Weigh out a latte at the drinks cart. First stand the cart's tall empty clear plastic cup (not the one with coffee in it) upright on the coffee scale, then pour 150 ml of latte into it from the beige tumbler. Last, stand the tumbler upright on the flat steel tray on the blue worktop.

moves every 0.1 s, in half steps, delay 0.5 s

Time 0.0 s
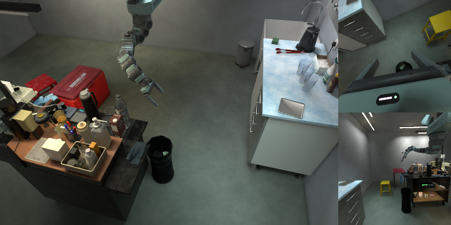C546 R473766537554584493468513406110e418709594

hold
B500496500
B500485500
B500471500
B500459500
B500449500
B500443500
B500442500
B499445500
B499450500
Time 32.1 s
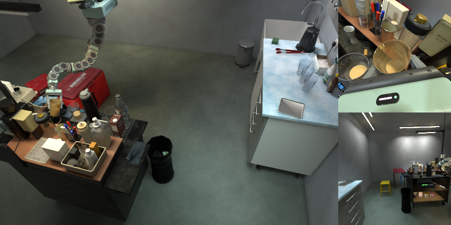C546 R259809568515558420422458454079e284782666

R495474526511508478500
R495480522507506484500
R497486516506504488500
R498494508
hold
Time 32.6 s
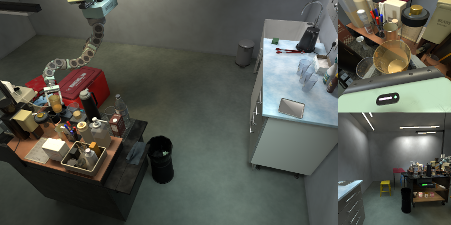C546 R260805574525564427411487457079e275775668

hold
hold
hold
hold
B498501500
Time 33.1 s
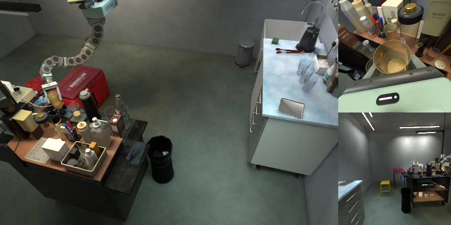C546 R259801579530565430408500461079e270771671

B492503500
R500500502500500498500 B483505500
B474507500
R500500502 B466510500
B459512500
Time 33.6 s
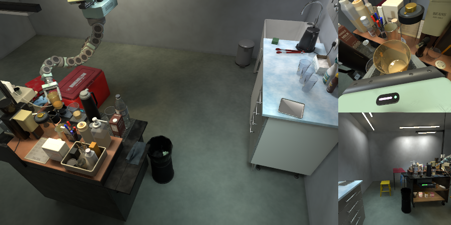C546 R259801579530565430408500461079e270771671

B452514500
R500500502 B447515499
B442516499
B439517500
B437518500
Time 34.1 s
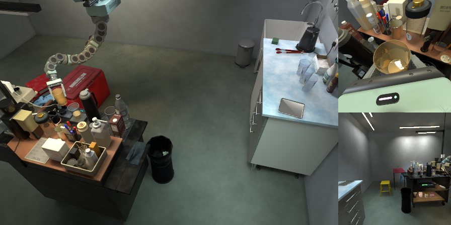C546 R267801590531564430408500461079e276771681

B436519500
B435519500
B437518499
B440517499
B443516500
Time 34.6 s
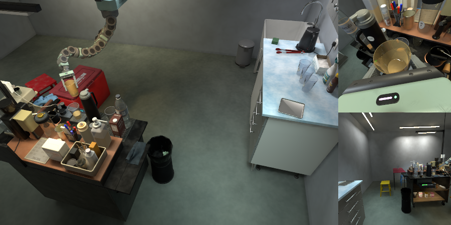C546 R284801618530564430408500461079e293771707

B448515500
B454513500
B461511500
B468509500
B476507500
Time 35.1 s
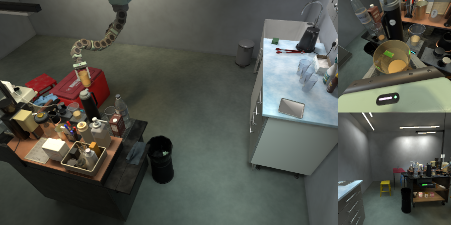C546 R304801649530564430408500461079e313771739

B485504500
B493502500
B500502501
B505504503
B508507506
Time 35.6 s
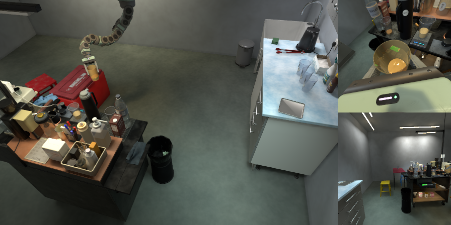C546 R317801669530564430408500461079e327771760

B510511509
B513515512
B516519514
B519522517
B521525520
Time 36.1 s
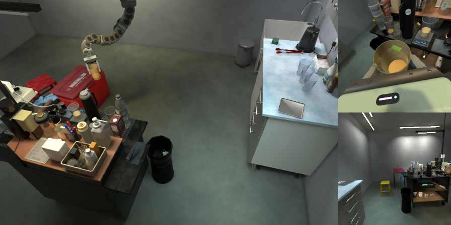C546 R320801669531564430408500460079e330771762

B524528522
B527531524
B530533527
B532536529
B534539531
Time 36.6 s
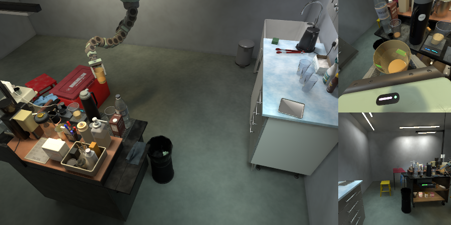C546 R338801654534564432411500455079e341771749

B536542532
B538544534
B540546536
B541548538
B542550539
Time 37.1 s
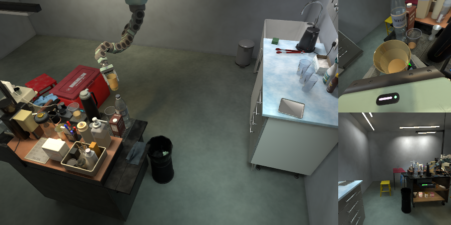C546 R373801628541564435416500446079e365771723

B544551540
B545552541
B545554542
B546555542
B547555543
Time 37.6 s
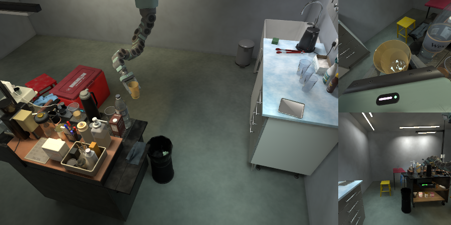C546 R424801598550564442424500435079e403771692

B547555543
B547555543
B547555543
B547555543
B546555542
